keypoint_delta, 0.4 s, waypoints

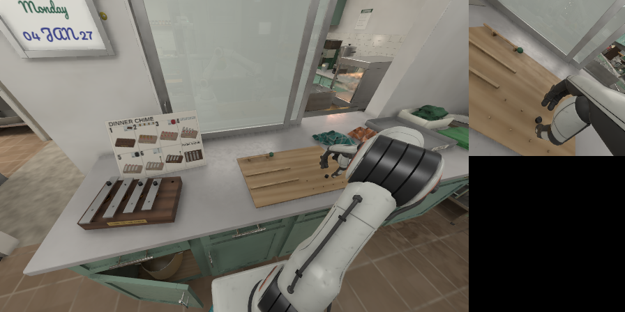R 498 577 586, -2 100 -1, -24 0 97, 48, tips 22 32 177, 34 101 178, 9 101 178, -14 57 94, -31 56 85. Base. Camera 1563, 0 64 77, 100 0 0

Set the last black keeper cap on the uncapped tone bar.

R506511500501500506503500498t500500500i500500500m500500500r500500499l500500500
